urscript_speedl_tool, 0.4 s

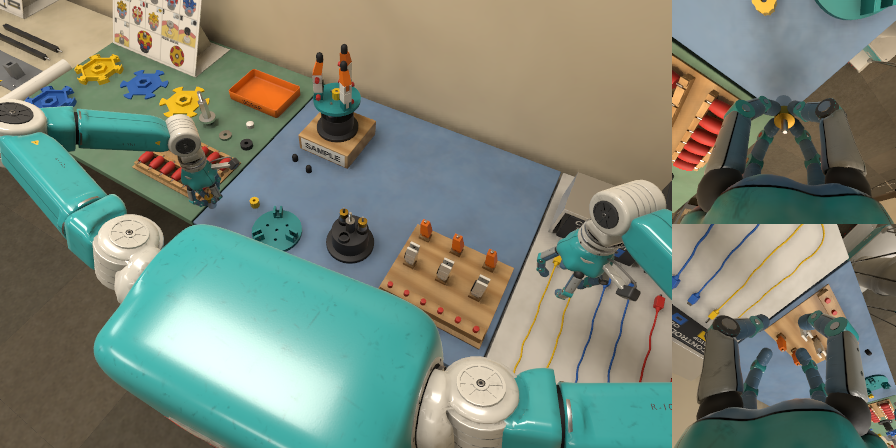R 400 707 364, 0 100 0, -91 -1 42, 46, tips 0 -30 123, 29 0 123, 0 29 123, -29 0 123. L -343 852 677, 1 100 -1, 83 -1 -56, 16, tips 0 15 121, 14 0 121, 0 -14 120, -15 0 121. Base. Camera 932, -2 82 57, 100 2 0

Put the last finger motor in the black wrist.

speedl(in_tool([0.000, 0.000, 0.000, 0.00, 0.00, 0.00]), a=5) # right
rq_move(161) # right
set_thumb([0.000, 0.000, 0.000]) # right
set_index([0.000, 0.000, 0.000]) # right
set_middle([0.000, 0.000, 0.000]) # right
set_ring([0.000, 0.000, 0.000]) # right
speedl(in_tool([0.064, 0.223, -0.096, 0.00, 0.01, 0.48]), a=5) # left
rq_move(253) # left
set_thumb([0.000, 0.000, 0.000]) # left
set_index([0.004, 0.000, 0.002]) # left
set_middle([0.000, -0.004, 0.003]) # left
set_ring([-0.002, 0.000, 0.004]) # left
set_base([0.000, 0.000, 0.000])
